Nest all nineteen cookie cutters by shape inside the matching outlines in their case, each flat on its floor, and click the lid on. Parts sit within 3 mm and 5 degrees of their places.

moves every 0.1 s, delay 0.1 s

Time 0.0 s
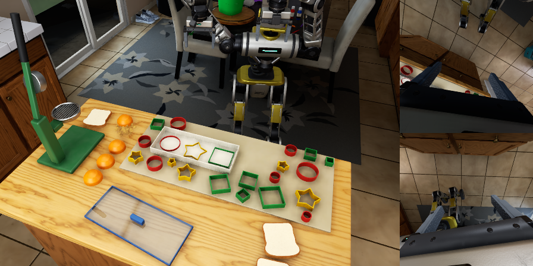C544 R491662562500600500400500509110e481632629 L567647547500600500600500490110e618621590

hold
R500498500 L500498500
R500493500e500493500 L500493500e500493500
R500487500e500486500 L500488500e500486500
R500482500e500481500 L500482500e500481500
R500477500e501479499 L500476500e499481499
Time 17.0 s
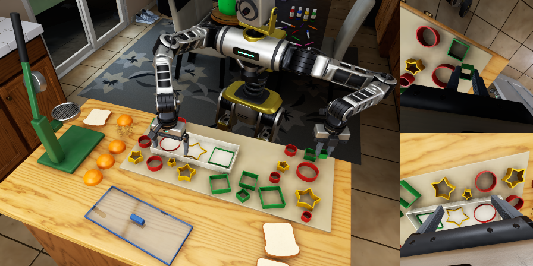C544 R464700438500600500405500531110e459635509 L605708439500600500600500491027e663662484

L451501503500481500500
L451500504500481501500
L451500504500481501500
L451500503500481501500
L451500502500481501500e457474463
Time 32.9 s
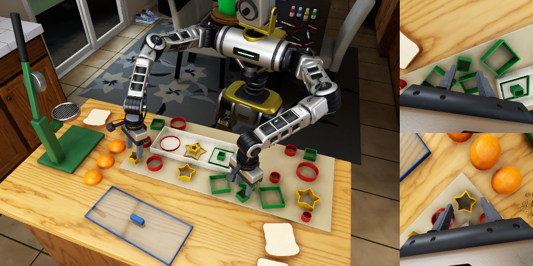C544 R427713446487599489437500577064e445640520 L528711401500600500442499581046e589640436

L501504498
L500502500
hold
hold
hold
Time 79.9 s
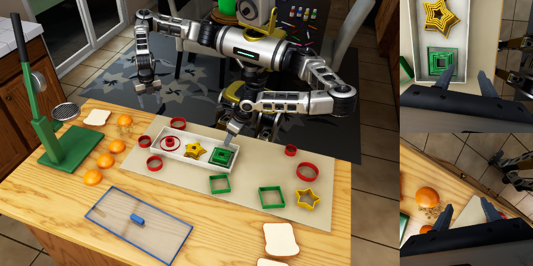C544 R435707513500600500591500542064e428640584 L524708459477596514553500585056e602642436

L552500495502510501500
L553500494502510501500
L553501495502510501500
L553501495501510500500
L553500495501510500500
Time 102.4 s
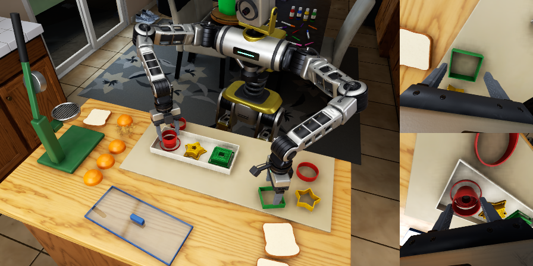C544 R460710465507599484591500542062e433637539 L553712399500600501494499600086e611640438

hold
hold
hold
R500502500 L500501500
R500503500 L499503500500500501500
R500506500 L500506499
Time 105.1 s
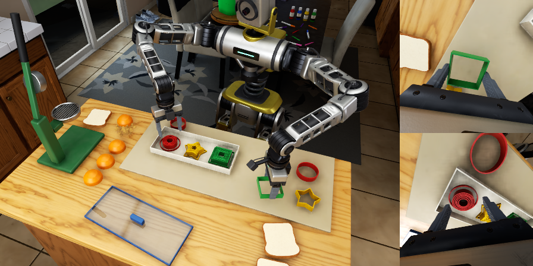C544 R461709471506599488591500542074e432635542 L550709402499600500499500600075e611639438

R509501542506500502500e496494518 L468499536500509500500
R508504537506501502500 L467500538500509500500
R507506530505501502500 L467500538500508500500
R505509520504500501500 L467500538501508500500
R503511513 L467500538501508500500
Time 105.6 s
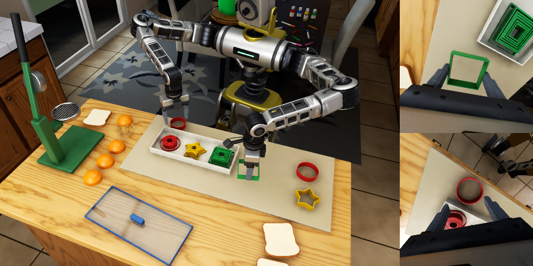C544 R466710491501600497591501541080e430633551 L533708422500600499515501599075e601635437

R501509506 L469501536500509500500
R500505502 L471501534500509500500e471495502
R500502500 L475501529500508500500
L480502522500506501500
L487503515501504501500
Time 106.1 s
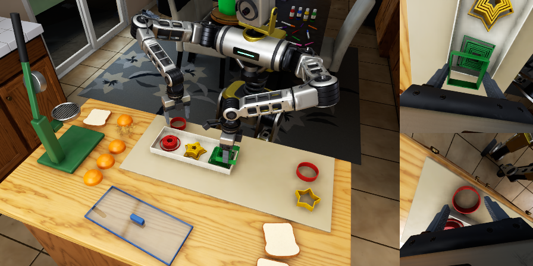C544 R467714495500600500591500541080e430634552 L516708441500600500530500595075e586634437

L492503509500503500500
L496503504
L499504501
L500504500
L500503500
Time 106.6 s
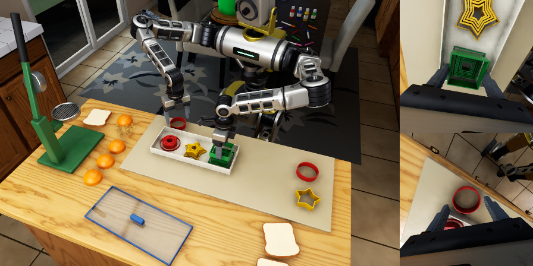C544 R467714494501600500591500541080e430634552 L512710445500600500535500594075e581635438

L500503500
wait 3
L500500500
hold
hold
R500501500501500501500 L500502500
R501502500 L500503500500501500500
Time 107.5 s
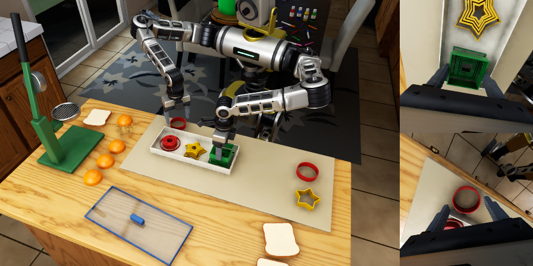C544 R467714494501600500591500541080e430634552 L512711445500600500535500594075e581635437

R501504500500500500500 L501506500
R500506500 L501508500
R500507500 L500508500
R500507500 L500508500
R500507500 L500508500
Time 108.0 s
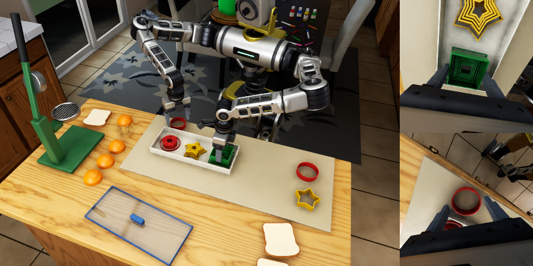C544 R467716494500600500591500541080e430635550 L512714445500600500536500593075e580637437

R500507500 L500507500
R500505500 L500506500
R500503500 L500505500
hold
hold
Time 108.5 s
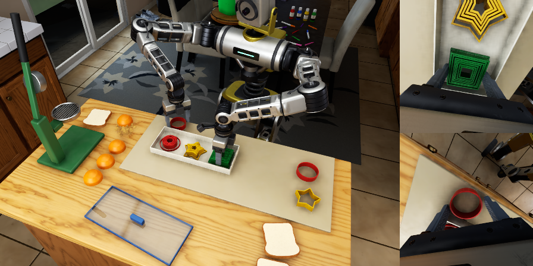C544 R467719494500600500591500541080e430637550 L512718445500600500536500593075e580639437

hold
R500500500500500500479 L500500500500500500510
L500500500500500500507
hold
hold
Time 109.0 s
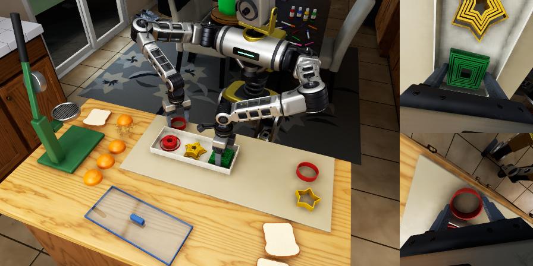C544 R467719494500600500591500541070e430637550 L512718445500600500536500593082e580639437

R500496500 L500497500
R500491500 L500491500
R500484500 L500483500
R500479501 L500477500
R499480497 L503480498
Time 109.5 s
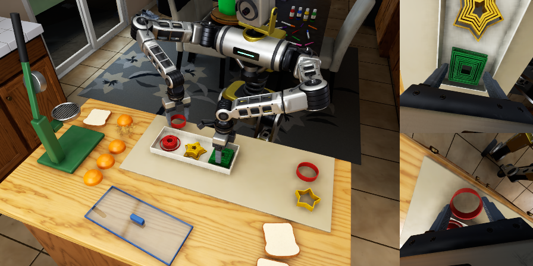C544 R467715494500600500591500541070e430635551 L512714445500600500536500593082e581637437

R497485491 L508490495
R495490481 L516498490500501500503
R494494471e507495480 L524500484e524497498
R492498464 L532499478500501500503
R490499458 L538499474
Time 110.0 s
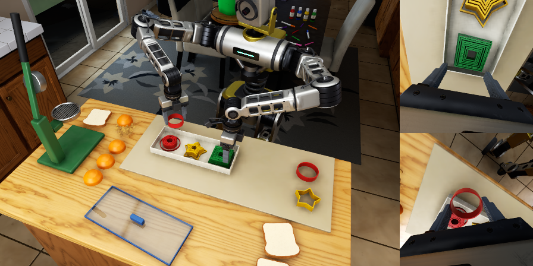C544 R465708487500600500591500541070e432632547 L519709441500600499537501593085e589634437

R490501460 L542501472501502500500
R492502466 L543501472
R494502475 L543500472500501499500
R496502484 L542500472500501499500e535503508
R498504492 L543500472500502500500e534503510
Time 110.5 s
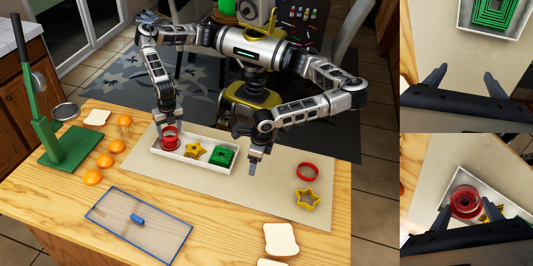C544 R460708467500600501591500541070e437635533 L542709426500600500539500592086e611637438

R499504497 L543500472
R500504499 L543500472
R500504500 L542500472500501499500
R500503500 L541500472500502499500
R500502501 L540501473
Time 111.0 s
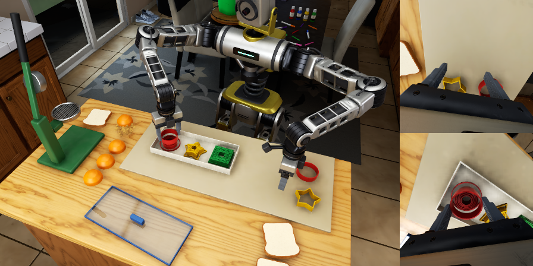C544 R460711465500600500591500541070e438636531 L568709409500600500542500591086e628640444

L536503477500501500500
R500501500 L529505481
L521507486499501500500e505501503
L513510491
L507509495
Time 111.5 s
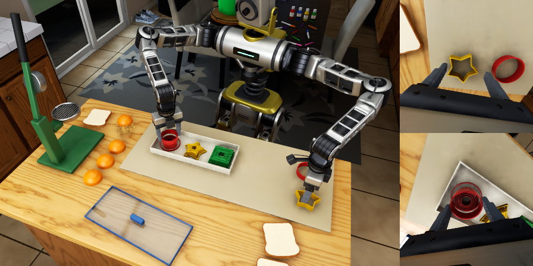C544 R460711465500600500591500541070e438636531 L584711398499600500544500590086e635643448

L503507498500500499500
L501503499
L500501500
hold
hold
R500501500 L500502500
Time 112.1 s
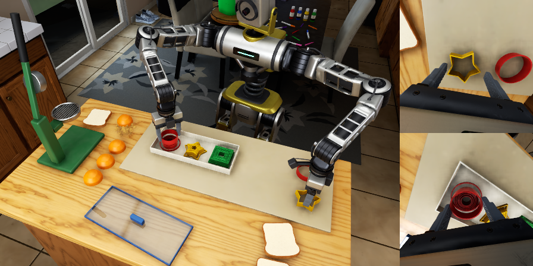C544 R460711465500600500591500541070e438636531 L585714398500600500544500590086e635644447

R500503499 L500503499
R500507499 L500506499
R500509500 L500508500
R500511500 L500509500
R500512501 L499508500
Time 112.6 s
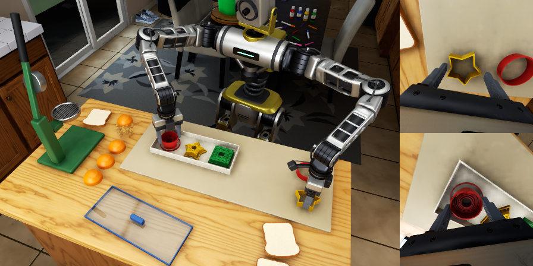C544 R460714465500600500591500541070e438638530 L585717397500600500544500590086e634644447

R500510501 L499506500
R500507500 L500504500
R500504500
hold
hold
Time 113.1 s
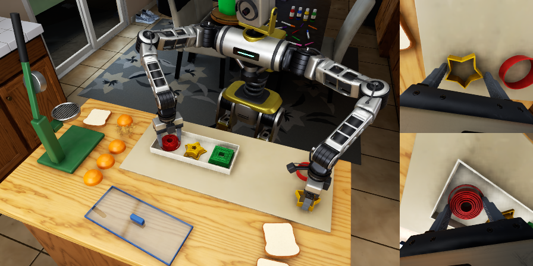C544 R460718465500600500591500541070e438640530 L585719397500600500544500590086e634645447

R500500500500500500510 L500500500500501500479
R500500500500500500506
L500500500500500500500
hold
R500499500 L500499500
R500493500 L500494500
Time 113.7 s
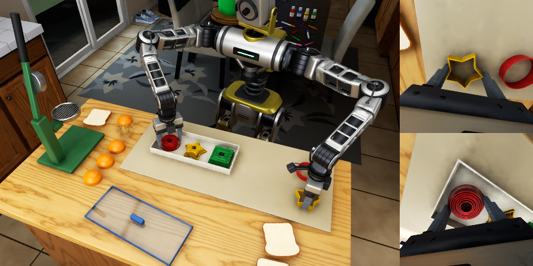C544 R460718465500600500591500541076e438640530 L585719397500600500544500590075e634645447

R500486500e501490501 L500488500
R500480500 L500481500
R500478501 L499478501
R497484506 L494482503
R494493512500500500517 L487488507500499500500
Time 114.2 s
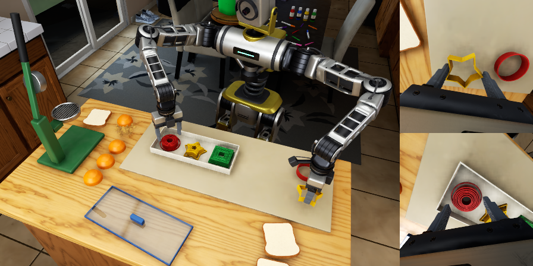C544 R460710465500600500591500541076e438635531 L585712397500600500544500590075e635643448

R488498521 L478493513
R484500530500500500526 L470496518500499500500
R480499539 L461498523
R477498544 L455499526500499500500e477490489
R476498546 L454499527
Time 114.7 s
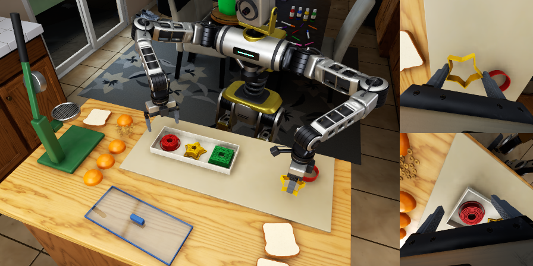C544 R451708481500600499591500542110e431634545 L569708407500600500543500590075e630641445

R476498547 L454499527500498501500
R477498545e495504549 L454501528
R479498542 L454500528501499500500
R482498535 L454500527
R486499527 L453500527500499500500e458494493
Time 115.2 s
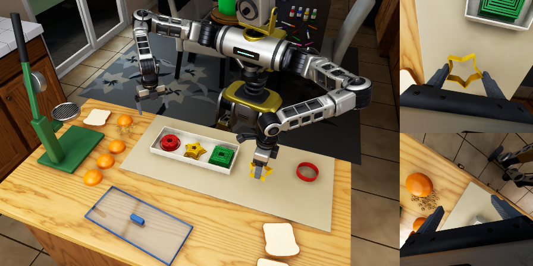C544 R439707506500600499591500541110e427637573 L543708422500600500540500592075e613637439

R490499518 L454500527e458492496
R494499511 L454499526500499501500e457495498
R497500505 L454500527500498501500e455497501
L454500527
R500500500 L454500527500499500500
